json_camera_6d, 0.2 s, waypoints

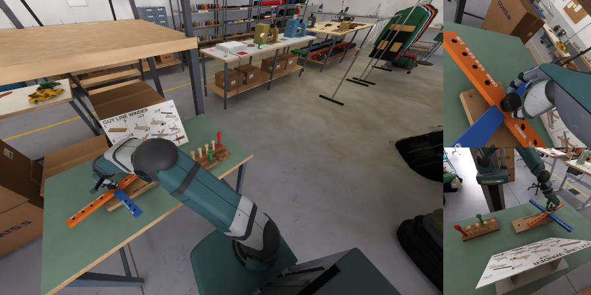R -537 183 716, 0 69 73, -92 -28 27, 9, tips -1 29 124, 30 61 125, 7 45 69. Base. Head -25 47. Camera 753, 0 -69 -73
{"arm": {"position": [-0.537, 0.183, 0.716], "rotation": [-0.389, 0.670, -0.632, -0.921, -0.282, 0.269], "gripper": 0.009, "thumb": [-0.001, 0.029, 0.124], "index": [0.030, 0.061, 0.125], "middle": [0.007, 0.045, 0.069]}, "base": [0.000, 0.000, 0.000], "head": [-0.445, 0.815]}

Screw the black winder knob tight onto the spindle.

{"arm": {"position": [-0.538, 0.183, 0.716], "rotation": [-0.389, 0.669, -0.633, -0.921, -0.280, 0.269], "gripper": 0.000, "thumb": [0.014, 0.035, 0.123], "index": [0.021, 0.054, 0.122], "middle": [0.007, 0.045, 0.069]}, "base": [0.000, 0.000, 0.000], "head": [-0.442, 0.815]}
